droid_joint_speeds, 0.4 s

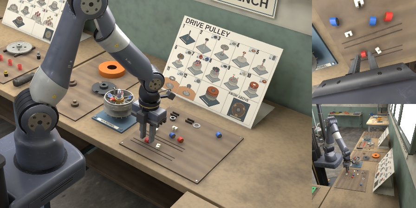R joints 31 30 110 0 41 -31, 359 -185 26, -1 1 -100, 0 -100 0, 25. Torso joints 447. Base. Camera -681 -969 1000, 68 49 -54, 61 -79 5

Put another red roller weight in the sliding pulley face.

[0.00, -0.01, 0.01, 0.00, -0.02, 0.00, 0.92, 0.000, 0.000, 0.000, 0.000]
